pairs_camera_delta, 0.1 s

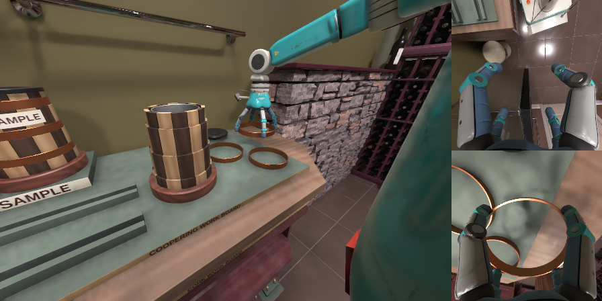R 115 -83 571, 0 90 43, 99 -6 13, 126, tips 0 -74 121, 73 0 122, 0 72 122, -74 0 122. L -420 57 -179, 0 90 44, 96 12 -25, 102, tips 0 58 123, 58 0 123, 0 -58 123, -58 0 123. Base. Head -46 26. Camera 256, 0 -90 -43

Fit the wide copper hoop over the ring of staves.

R: position x=-2 y=-1 z=+1 rotation rx=+0.0 ry=+0.0 rz=-0.1 grip=-8 thumb thumb_x=+0 thumb_y=+10 thumb_z=+3 index index_x=-22 index_y=+0 index_z=+5 middle middle_x=+0 middle_y=-21 middle_z=+5 ring ring_x=+21 ring_y=+0 ring_z=+5 | L: position x=-1 y=+0 z=+0 rotation rx=+0.1 ry=+0.0 rz=+0.0 grip=+1 thumb thumb_x=+0 thumb_y=+0 thumb_z=+0 index index_x=+0 index_y=+0 index_z=+1 middle middle_x=+0 middle_y=+0 middle_z=+1 ring ring_x=+0 ring_y=+0 ring_z=+1 | base forward=+7 left=+2 turn_left=-1.8
